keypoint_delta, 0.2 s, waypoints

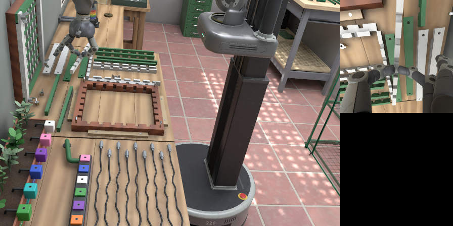R -317 743 1572, -5 100 1, -100 -5 6, 5, tips 0 -15 158, 30 107 170, 0 13 160, -30 105 171. Base. Camera 1600, 7 54 84, 99 -13 0

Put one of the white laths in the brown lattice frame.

R539480459497500497507500507t500503499i500500500m500497498r500500500 B500500500
